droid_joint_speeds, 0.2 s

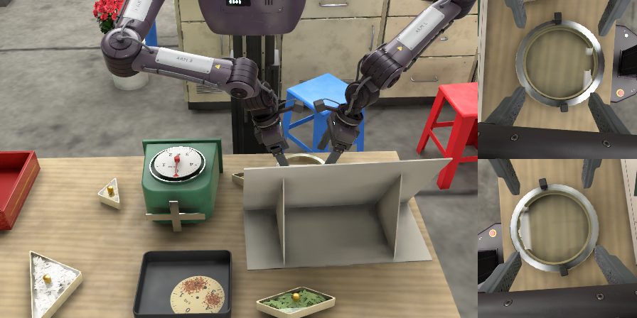R joints 66 18 -96 101 -58 -20 -109, 350 93 64, -1 37 -93, 100 4 0, 98. L joints 59 72 -90 120 -52 -7 -139, 345 196 64, 2 -37 -93, -100 -4 0, 85. Torso joints 792. Base. Camera 1430 39 921, -78 -5 -62, -4 100 -3

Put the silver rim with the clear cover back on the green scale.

[0.00, 0.00, 0.00, 0.00, 0.00, 0.00, 0.00, 0.24, 0.00, 0.00, 0.00, 0.00, 0.00, 0.00, 0.00, 0.23, 0.000, 0.000, 0.000, 0.00]
